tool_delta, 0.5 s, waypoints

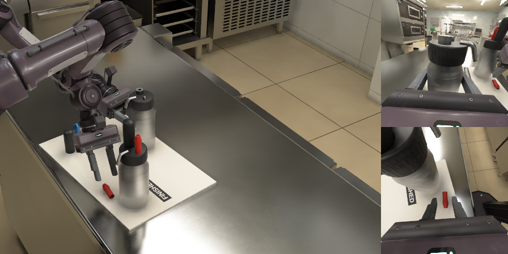R -188 950 1166, 26 86 -43, -85 0 -52, 36. L -108 914 1383, 77 14 -63, -63 0 -78, 77. Base. Camera 1890, 2 56 83, 100 -4 0

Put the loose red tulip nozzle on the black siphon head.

R480501534499499501500 L500500501500500500490 B500500500
